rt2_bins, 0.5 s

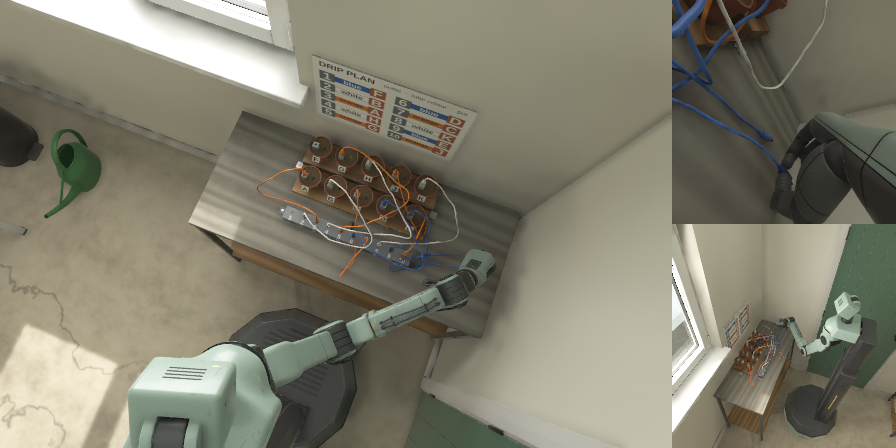R 571 -474 46, -2 -48 -87, 100 -4 0, 1, tips 22 42 128, 24 69 130, 8 54 76, -13 51 68. Base. Camera 212 -150 1519, 23 10 -97, 38 -93 0

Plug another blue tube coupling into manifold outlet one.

0 126 121 168 102 128 126 255 128 128 128 128 128 128 128 128 128 128 128 128 128 128 128
